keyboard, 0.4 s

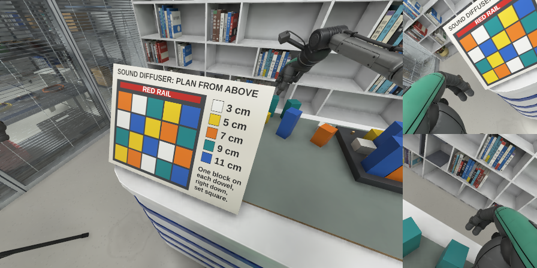R 319 251 574, -20 98 7, 34 0 94, 62, tips 15 8 124, 24 85 125, 7 85 125, -10 40 66, -21 39 60. L -314 138 122, 0 100 0, -20 0 -98, 62, tips 15 -8 124, 24 -86 125, 6 -86 125, -10 -40 66, -21 -39 60. Base. Head 0 22. Camera 391, 0 66 75, 100 0 0

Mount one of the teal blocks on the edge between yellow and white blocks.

R> x1 B 0 1 0.0
